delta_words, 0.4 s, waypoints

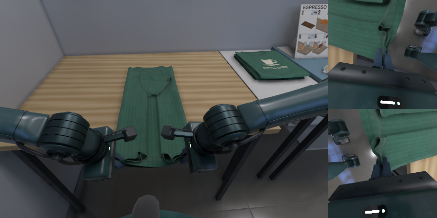R 58 412 248, -24 94 25, -10 -28 95, 6. L -123 410 232, 20 94 28, 8 27 -96, 5. Base. Head -5 42. Camera 463, 0 67 74, 100 0 0

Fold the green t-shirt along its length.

R right 5 up 10 near 35 tipnear 8 tipright 1 close 1 L up 10 near 35 tipnear 8 tipright 1 close 3 B501500500 E499500
